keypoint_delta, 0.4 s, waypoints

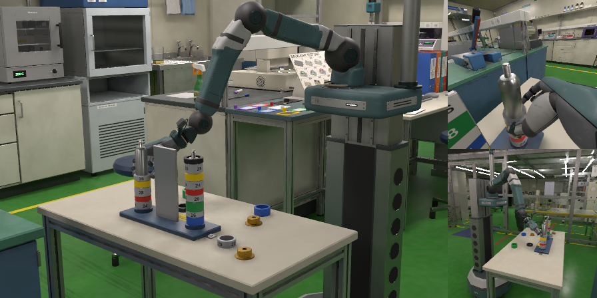R -246 462 1757, -30 71 -64, -90 0 43, 31, tips 15 14 125, 15 76 125, 6 45 63. Base. Camera 593, 0 22 98, 100 1 0

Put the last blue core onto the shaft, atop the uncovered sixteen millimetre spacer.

R557491530505499495486499508t500492500i500511500m500498509 B500500500
